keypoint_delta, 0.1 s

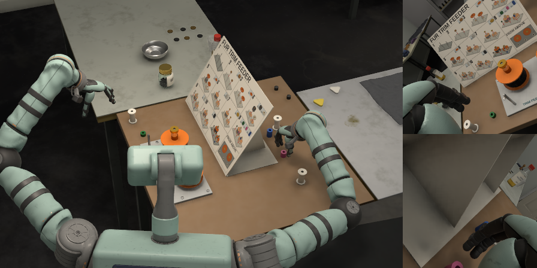R 271 1387 1420, -1 100 0, -47 0 88, 41, tips 13 13 105, 18 66 105, 4 66 105. L -305 1176 1380, 0 100 -1, -75 -1 -66, 81, tips 13 11 103, 18 -89 104, 4 -89 106. Base. Camera 1428, 0 68 73, 100 0 0

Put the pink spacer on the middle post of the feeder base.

R500500501497499503502499495t500503500i500497500m500498500 L500500500t500500500i500501500m500500500 B500500500
